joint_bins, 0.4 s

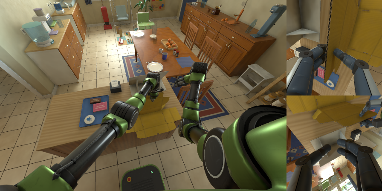R joints 28 26 101 -5 -105 -108, 604 -423 1201, 37 42 -83, -1 89 45, 12, tips 0 -16 146, 12 14 147, -12 14 147. L joints -40 58 26 12 -96 43, 624 -214 1092, 40 2 -92, -92 -6 -40, 0, tips 0 6 144, 12 -10 147, -12 -11 147. Torso joints 825. Base. Head -14 52. Camera 108 -22 1824, 59 -15 -79, -25 -97 0

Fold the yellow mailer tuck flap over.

128 128 128 128 128 128 25 128 128 128 128 128 128 128 128 128 128 127 129 128 127 128 64 128 144 128 128 114 128 128 115 128 128 128 128 128 128 128
